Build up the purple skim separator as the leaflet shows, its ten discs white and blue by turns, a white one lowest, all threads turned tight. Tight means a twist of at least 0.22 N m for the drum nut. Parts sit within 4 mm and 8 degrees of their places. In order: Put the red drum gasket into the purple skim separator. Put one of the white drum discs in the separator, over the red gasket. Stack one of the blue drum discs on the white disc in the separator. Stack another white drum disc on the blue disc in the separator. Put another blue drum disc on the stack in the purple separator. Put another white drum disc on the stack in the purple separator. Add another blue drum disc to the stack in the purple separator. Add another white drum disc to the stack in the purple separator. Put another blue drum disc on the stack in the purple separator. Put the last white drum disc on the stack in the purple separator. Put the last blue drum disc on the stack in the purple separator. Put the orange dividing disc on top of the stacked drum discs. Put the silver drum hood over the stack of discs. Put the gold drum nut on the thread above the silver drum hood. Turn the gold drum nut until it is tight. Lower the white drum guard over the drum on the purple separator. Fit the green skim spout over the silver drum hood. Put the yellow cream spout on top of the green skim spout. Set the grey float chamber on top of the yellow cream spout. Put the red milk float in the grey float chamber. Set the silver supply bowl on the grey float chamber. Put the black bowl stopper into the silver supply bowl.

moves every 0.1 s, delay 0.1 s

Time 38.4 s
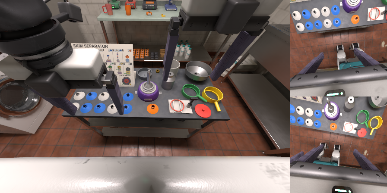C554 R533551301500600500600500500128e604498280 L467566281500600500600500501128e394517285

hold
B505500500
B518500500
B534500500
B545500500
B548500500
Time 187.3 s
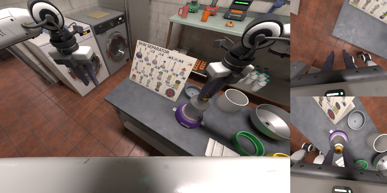C554 R570594315500600500599500515033e628525266 L437589330500600501600500498036e383532277

R499500499500551501500
R499500500500551501500
R499500500500551501500e500497499
R499500500500552501500
R499500500500552501500
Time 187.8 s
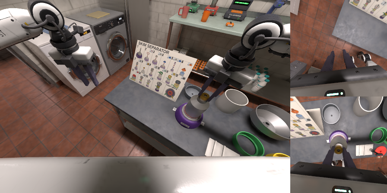C554 R570594315500600501567500426033e627523266 L437590330500600501600500498036e383532277

R499500500500551501500
R499500500500551501500e500497499
R499500500501551501500
R499500500501551500500
R499500500500552500500
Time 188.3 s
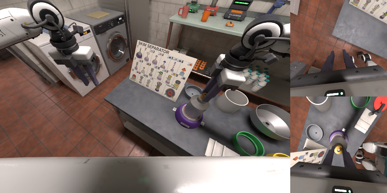C554 R570594315500600501466500406033e627523266 L437589330500600501600500498036e383532277

R499500500500552501500e500497499
R499500500501551501500
R499500500500551500500
R499500500500551501500
R499500500500551501500e500497499
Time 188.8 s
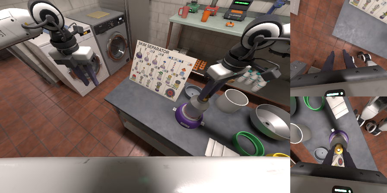C554 R570594315500600500405500468033e627522266 L437590330500600501600500498036e383532277

R499500500500552500500
R499500500500552500500
R499500500500551501500e500497499
R500500500500551501500
R500500500500551501500
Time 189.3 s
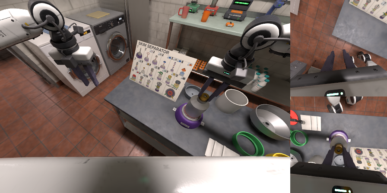C554 R570595315500600500427500569033e627521266 L437590330500600501600500498036e383532277

R500500500500552501500
R500500500500552500500e499497500
R500500500500551500500
R500500500500548500511
R500500500500534500500
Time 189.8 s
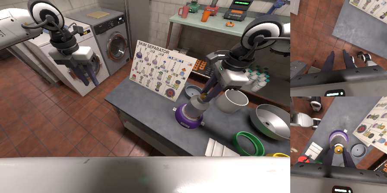C554 R570594315500600500517500599033e627520266 L437590330500600501600500498036e383532277

R500500500500519500500
R500500500500508500500
hold
hold
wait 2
R500500500500486500500e500497499
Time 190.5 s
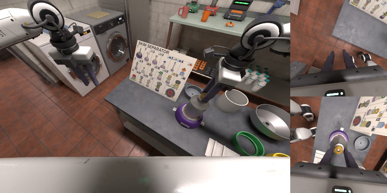C554 R570595315500600500541500591044e627520266 L437590330500600501600500498036e383532277

R500500500500471500500
R499500500500460500500
R500500500500453500500
R500500500500450500500e501500499
R500500500501449500500
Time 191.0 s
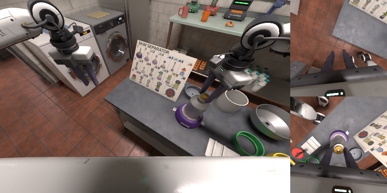C554 R570594315500600500485500599044e627520266 L437590330500600501600500498036e383532277

R500500500501449500500
R500500500500449499500
R500500500500448499500
R500500500500448500500e500500500
R500500500500449500500
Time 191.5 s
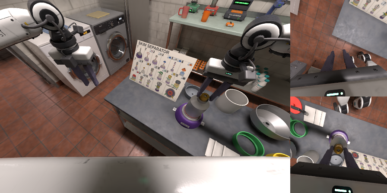C554 R570595315500600501405500533044e627521266 L437590330500600501600500498036e383532277

R500500500500449500500
R500500500500449500500
R500500500500449500500e500501500
R500500500500449499500
R500500500500449500500
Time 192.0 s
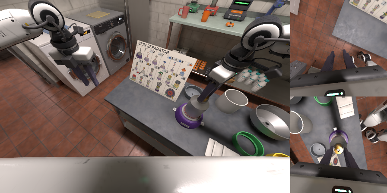C554 R570595315500600501420500439044e627522266 L437590330500600501600500498036e383532277

R500500500500449500500e500501500
R501500500500449500500
R500500500500448500500
R500500500500448499500e500499500
R500500500500449499500
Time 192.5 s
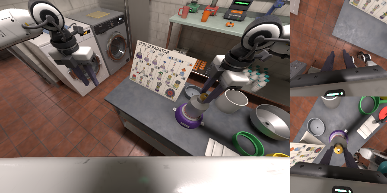C554 R570595315499600500507501400044e628524266 L437590330500600501600500498036e383532277

R500500500500449500500
R500500500500449500500
R500500500500449500500
R500500500500449500500e500500500
R500500500500449499500
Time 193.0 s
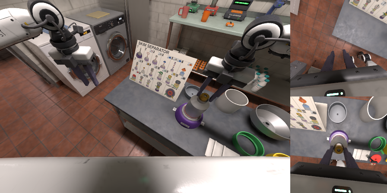C554 R570595315499600500587501451044e628524266 L437590330500600501600500498036e383532277

R500500500500449499500
R500501500500448500500
R500500500500448500500e500500500
R500500499500452499484
R500500500500466500500
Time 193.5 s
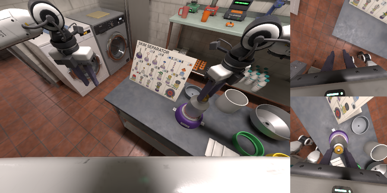C554 R570595315500600500593500537044e628525266 L437590330500600501600500498036e383532277

R500500500500482500500
R500500500500493500500
hold
hold
R499500500500500500500
R499500500500500500492
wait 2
R499500500500513500500
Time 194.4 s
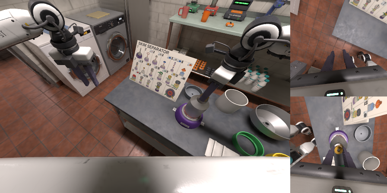C554 R570595315500600500575500566033e628526266 L437590330500600501600500498036e383532277

R499500500500528500500
R499500500500540500500e500495499
R499500500500548500500
R499500500500551501500
R499500500500552501500
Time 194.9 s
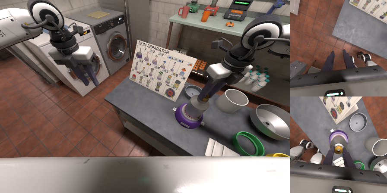C554 R570595315500600500597500525033e628524266 L437590330500600501600500498036e383532277

R499500500500552501500
R499500500500551501500e500496499
R499500500500551501500
R499500500500552501500
R499500500500552501500
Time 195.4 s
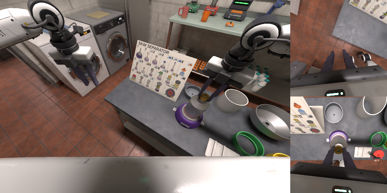C554 R570595315500600500574500433033e627523266 L437590330500600501600500498036e383532277

R499500500501551501500e501499498
R499500500501551501500
R499500500501551501500
R499500500500552501500e500497499
R499500500500552501500
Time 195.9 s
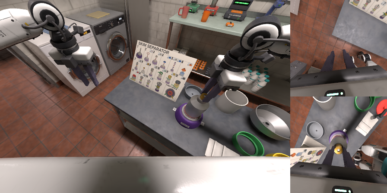C554 R570595315500600500485500401033e627523266 L437590330500600501600500498036e383532277

R499500500500551500500
R499500500500551500500
R499500500500551501500e500498499
R499500500501551501500
R499500500500552500500
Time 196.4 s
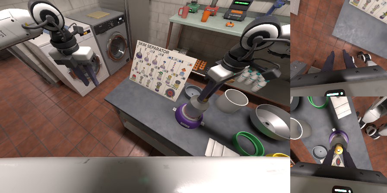C554 R570595315500600500405500467033e627522266 L437590330500600501600500498036e383532277

R499500500500552501500e499496500
R499500500500551501500
R499500500500551501500
R499500500500552501500
R499500500500552501500
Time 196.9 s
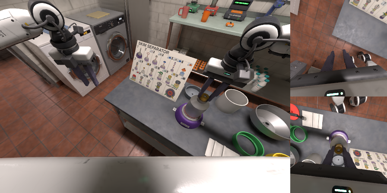C554 R570595315500600500415500553033e627521266 L437590330500600501600500498036e383532277

R499500500500551501500e500495498
R499500500500551501500
R499500500500551500500
R500500500500549500511
R500500500500535500500
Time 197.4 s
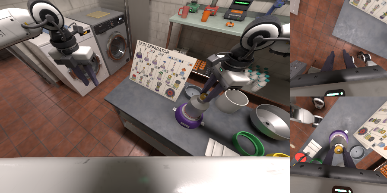C554 R570595315500600500507500600033e627519266 L437590330500600501600500498036e383532277

R500500500501518500500
R499500500501507500500
R500500500500502500500
hold
R500500500
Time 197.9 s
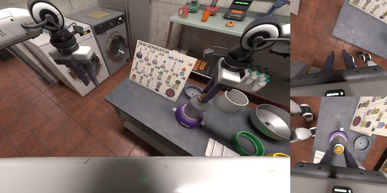C554 R570595315500600501542499591044e627519266 L437590330500600501600500498036e383532277

hold
hold
R500500500500486500500
R500500500500471500500
R501500500500461500500e500498499
R500500500500453500500
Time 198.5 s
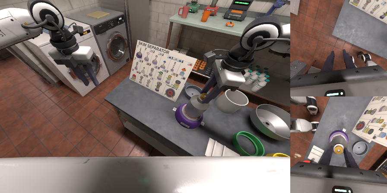C554 R570595315500600500521500598044e627520266 L437590330500600501600500498036e383532277

R500500500500449500500
R500500500500449500500
R500500500500449500500
R500500500500449500500e500500500
R500500500501449500500
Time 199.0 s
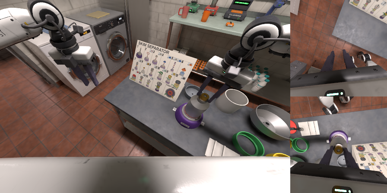C554 R570595315500600500433500574044e627521266 L437590330500600501600500498036e383532277

R500499500501448500500
R500500500500448499500
R500500500500449499500e499499501
R500500500500449500500
R500500500500449500500
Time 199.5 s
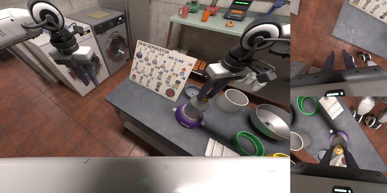C554 R570595315500600501403500475044e627521266 L437590330500600501600500498036e383532277

R500501500500449500500
R500500500500449500500e500500500
R500500500500449500500
R500500500500449500500
R500500500500449499500
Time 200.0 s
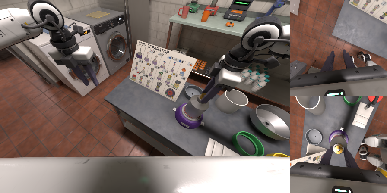C554 R570595315499600501459500409044e628523266 L437590330500600501600500498036e383532277

R500500500500448499500e500499500
R500500500500448500500
R500500500500449500500
R501500500500449500500
R500500500500449499500e500501501
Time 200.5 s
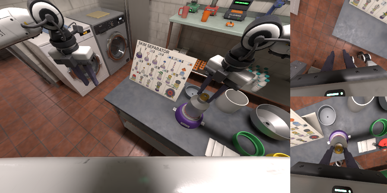C554 R570595315500600501561501421044e628524266 L437589330500600501600500498036e383532277

R500500500500449499500
R500500500500449500500
R500500500500449500500e500501500
R500500500500448500500
R499500500500448499500
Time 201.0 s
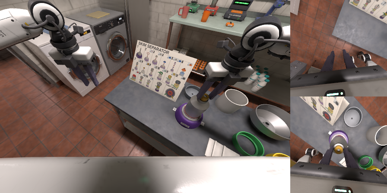C554 R570595315500600501600500508044e628525266 L437590330500600501600500498036e383532277

R500500500500452499477e499499501
R500500500500466500500
R500500500500482500500
R500500500500493500500
R500500500500498500500
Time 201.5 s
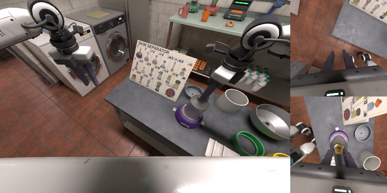C554 R570595315500600501575500566033e628525266 L437589330500600501600500498036e383532277

hold
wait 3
R500500500500521500500
R500500500500541500500
R500500500500547501500e500497499
R499500499500548501500
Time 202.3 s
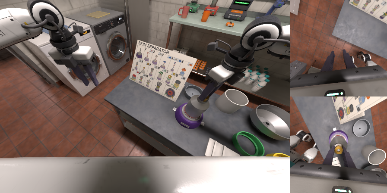C554 R570595315500600501592500540032e628525266 L437589330500600501600500498036e383532277

R499500499500549501500
R499500499500548501500
R499500500500548501500e500496499
R499500500500548501500
R499500500500548501500
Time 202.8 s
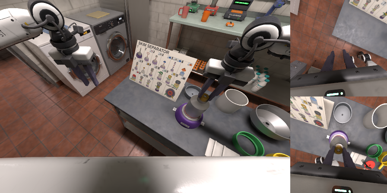C554 R570595315500600501591500459032e628524266 L437590330500600501600500498036e383532277

R499500500500548501500
R499500500500548501500
R499500500500548501500
R499500500500549501500e500497499
R499500500500549500500
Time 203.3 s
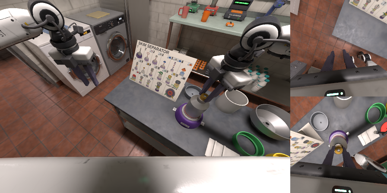C554 R570595315500600500514500401032e627524266 L437590330500600501600500498036e383532277

R499500500500548500500
R499500500501546501500
R499500500501539501500e500496498
R499500500500532500500
R499500500500528500500
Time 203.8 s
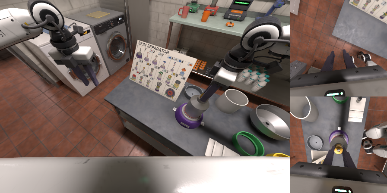C554 R570595315500600501433500426032e627522266 L437590330500600501600500498036e383532277

R499500500500528500500
R500500499500528500500
R500500499500528500500
R500500499500528500500
R500500499500528500500
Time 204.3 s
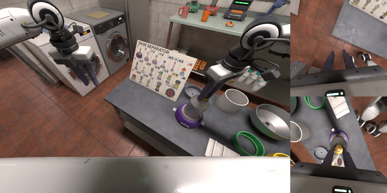C554 R570595315500600500405500470033e627522266 L437589330500600501600500498036e383532277

R499500500500527500500
R499500500500526500500e500497500
R499500500500517500500
hold
R500500500500502500500
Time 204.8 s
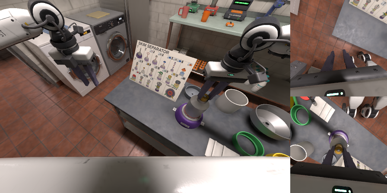C554 R570595315500600500401500512034e627522266 L437590330500600501600500498036e383532277

hold
R499500500500502500500
R499500500500509500500
R499500500500516501500
R499500500500519501500
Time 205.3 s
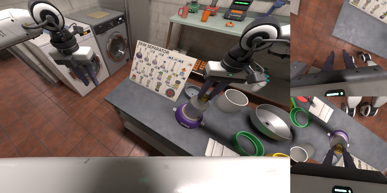C554 R570595315500600500402500520034e627522266 L437590330500600501600500498036e383532277

R499500500500519500500
R500500500500519500500
R500500500500517500500
R500500500500511500500
hold
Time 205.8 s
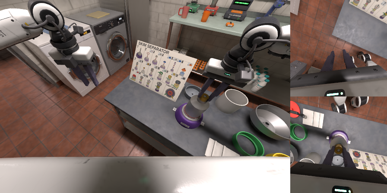C554 R570595315500600500413500549033e627522266 L437590330500600501600500498036e383532277

hold
R500500500500502500513
hold
hold
hold
hold
